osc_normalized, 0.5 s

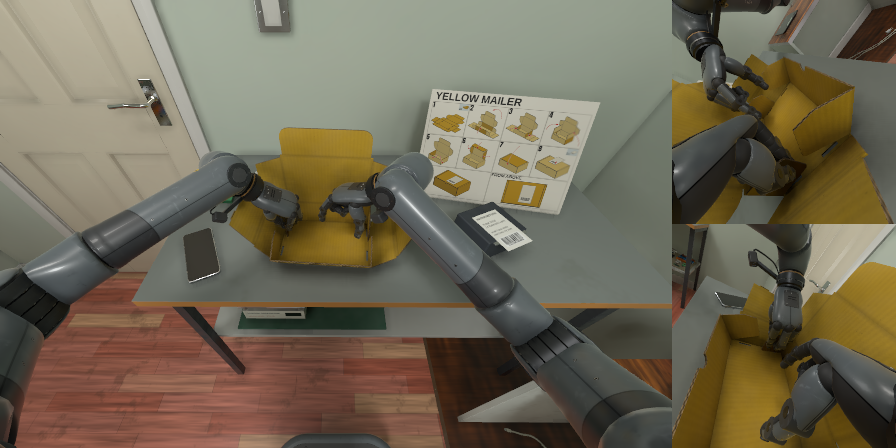R 573 -12 81, 3 13 -99, 55 82 12, 53, tips 16 -1 123, 28 94 125, 6 44 75, -13 40 67. L 606 127 42, 27 -1 -96, 7 100 1, 0, tips 18 -37 123, 24 -52 125, 6 -51 124, -14 -43 57. Base. Head 0 47. Camera 127 0 555, 68 0 -73, 0 -100 0

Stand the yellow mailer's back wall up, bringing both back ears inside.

[-0.108, -0.095, 0.128, 0.190, 0.021, -0.536, -0.12, 0.000, 0.000, 0.000, 0.000, 0.000, 0.000, 0.000, 0.000, 0.000, 0.000, 0.000, 0.000, 0.000, 0.000, 0.000, 0.000, 0.000, 0.000, 1.00, -0.008, -0.003, 0.000, 0.000, 0.011, -0.006, 0.000, 0.000, 0.000, 0.000, 0.000, 0.000, 0.000, 0.000, 0.000, 0.000, 0.000]
